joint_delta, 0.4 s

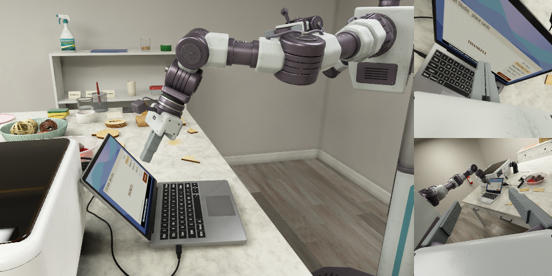R joints 48 42 -7 119 -66 32 -90, 444 -83 430, 2 100 -7, 99 -3 -17, 104. L joints 53 78 -42 62 -71 -25 -59, 464 736 140, 30 36 -89, 84 -54 6, 0. Torso joints 828. Camera -67 1308 459, 50 -81 -32, -85 -52 1

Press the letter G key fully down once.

R500500500499500499500500 L290627462701657631843500
